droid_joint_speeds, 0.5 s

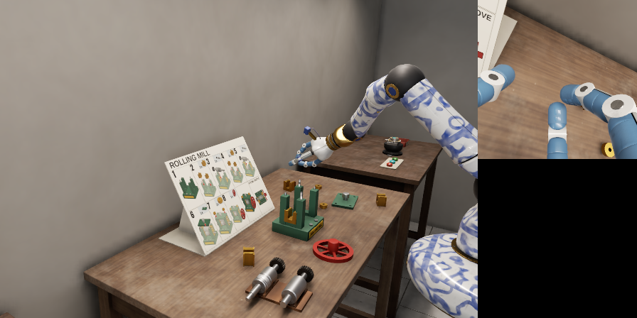R joints -1 42 -39 100 115 38 -21, 689 -238 982, 81 -7 -58, -9 -100 -1, 34, tips 0 -51 147, 10 6 147, -10 6 147. Torso joints 521. Base. Camera 100 1064 1402, 53 -80 -28, -83 -56 1

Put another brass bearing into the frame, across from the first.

[0.47, 0.60, 0.11, -0.90, -0.27, 0.02, 0.48, 0.76, 0.000, 0.000, 0.000, 0.000, 0.000, 0.000, 0.000, 0.000, 0.000, 0.000, 0.000, 0.000, 0.000]
